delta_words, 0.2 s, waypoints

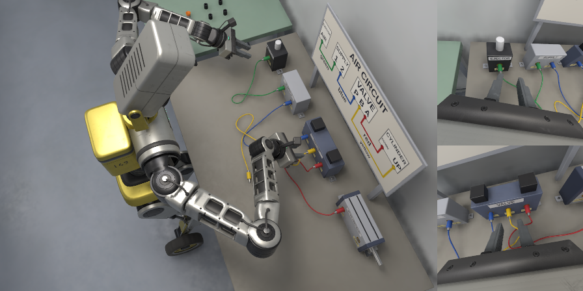R 228 1240 521, 66 71 25, 36 0 -93, 30. L 66 1224 934, 80 60 1, 1 0 -100, 30. Base. Camera 1364, -3 91 40, 100 4 0

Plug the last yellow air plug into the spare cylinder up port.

R left 21 up 15 near 16 tipright 2 L right 0 B500500500
